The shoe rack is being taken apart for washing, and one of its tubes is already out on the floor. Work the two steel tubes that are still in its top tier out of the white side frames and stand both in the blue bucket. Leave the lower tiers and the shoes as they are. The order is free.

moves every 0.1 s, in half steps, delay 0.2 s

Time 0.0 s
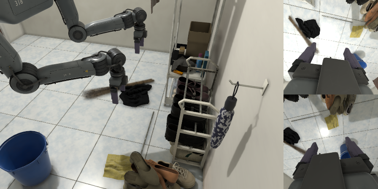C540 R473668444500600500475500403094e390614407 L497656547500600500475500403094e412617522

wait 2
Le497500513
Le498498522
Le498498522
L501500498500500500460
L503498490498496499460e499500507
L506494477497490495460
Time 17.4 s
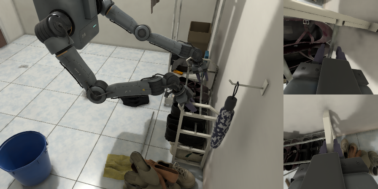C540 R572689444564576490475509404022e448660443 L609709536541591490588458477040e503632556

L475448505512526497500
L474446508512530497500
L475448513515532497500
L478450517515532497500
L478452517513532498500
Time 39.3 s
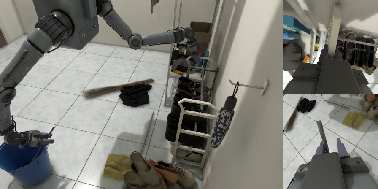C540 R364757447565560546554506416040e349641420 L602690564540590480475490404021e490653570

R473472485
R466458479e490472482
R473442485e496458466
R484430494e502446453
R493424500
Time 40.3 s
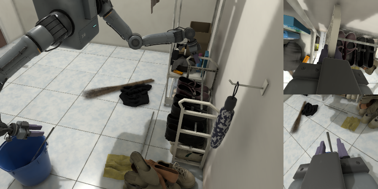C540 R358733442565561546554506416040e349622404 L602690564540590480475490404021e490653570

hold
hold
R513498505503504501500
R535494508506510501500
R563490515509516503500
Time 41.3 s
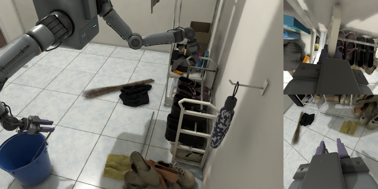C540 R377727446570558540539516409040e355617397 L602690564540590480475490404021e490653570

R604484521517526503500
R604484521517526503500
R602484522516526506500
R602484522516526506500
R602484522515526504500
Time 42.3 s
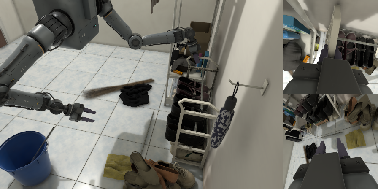C540 R436717456580557519489545412040e362624395 L602690564540590480475490404021e490653570

R598474520516526506500
R598474520516526506500
R600474519515526504500
R600474519515526504500
R598474520516524506500
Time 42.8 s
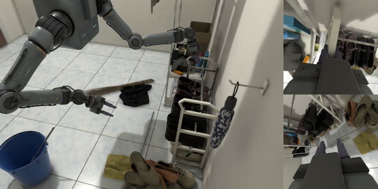C540 R462711460581558509468556423040e365638403 L602690564540590480475490404021e490653570

R598474520516524506500e553574553
R598474520515526504500e564574561
R600472521515526504500
R600474521516526506500
R598474520516526506500
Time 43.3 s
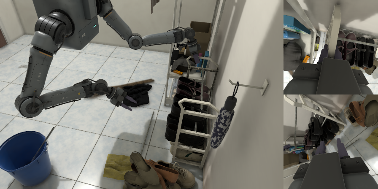C540 R493703465578562497447564445040e378659418 L602690564540590480475490404021e490653570

R598474520515526504500e600542572
R598474520515526504500e610528565
R598474520516526506500e613514563
R597474521516526506500e614502560
R597474521515526504500e614490557
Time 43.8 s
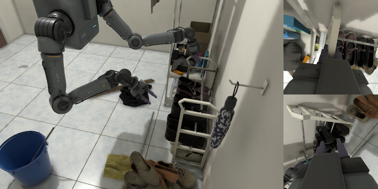C540 R518697470574566488434568468040e404673439 L602690564540590480475490404021e490653570

R597476521515524504500e612480557
R598474520515524504500
R597474518515526504500
R596478512513522505500
R596486502511518505500
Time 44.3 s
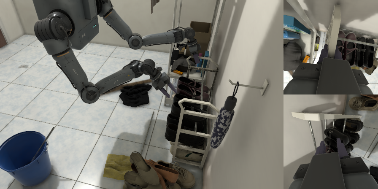C540 R549689475566573481426567498040e435669456 L602690564540590480475490404021e490653570

R592496485506510501500
R588506473502504499500
R573518472
R557524478
R536526485
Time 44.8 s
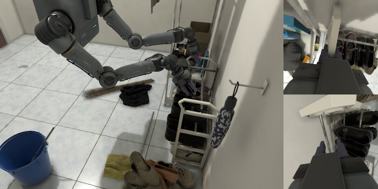C540 R576686473560576477425564514040e457655471 L602690564540590480475490404021e490653570

R517520493
R503512498
hold
hold
hold
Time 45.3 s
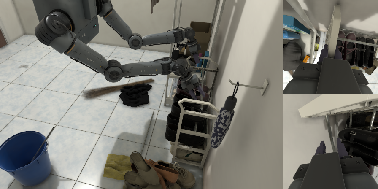C540 R585690469561576478425564514040e464649473 L602690564540590480475490404021e490653570

hold
hold
R507514500
R518526498503500501500
R531538496
R535546495
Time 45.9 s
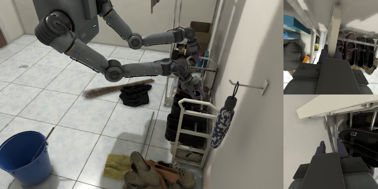C540 R586693469561576478425564514040e464648473 L602690564540590480475490404021e490653570

R527538496
R514522500
R506510501
hold
hold
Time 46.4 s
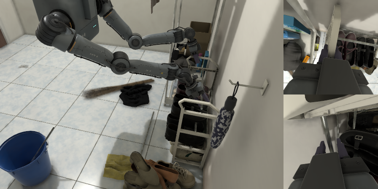C540 R593701467561576478425564515040e473637473 L602690564540590480475490404021e490653570

R498502504500500500460
hold
hold
hold
hold
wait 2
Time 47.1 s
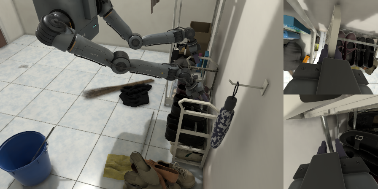C540 R593701467561576478425564515024e474636473 L602690564540590480475490404021e490653570

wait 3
R496502498
R495502493
R495500489
R495500482 L497510509
R494500485
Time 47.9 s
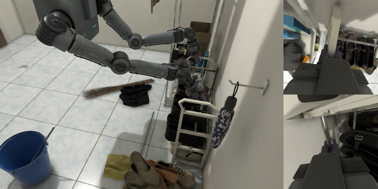C540 R593701467561576478425564515014e473637473 L602690564540590480475490404021e490653570

R494500492
R497500499
hold
hold
hold
